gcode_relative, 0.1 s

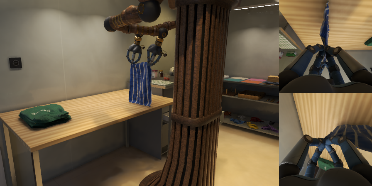R 690 -211 1188, 34 0 -94, -67 71 -24, 1, tips 0 -13 174, 12 1 173, 0 8 171, -8 -2 171. L 464 -211 1188, 47 0 -88, -62 71 -33, 0, tips 0 7 180, 14 -5 181, 2 -11 182, -11 1 184. Base. Camera -670 1101 1319, 68 -70 -22, -72 -69 0

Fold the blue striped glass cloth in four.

T1 G91 G1 X-0.2 Y3.3 Z-3.0 A0.1 B0.3 C0.0 S0.0
T2 G91 G1 X-0.3 Y3.3 Z-3.5 A0.1 B0.3 C0.0 S0.0
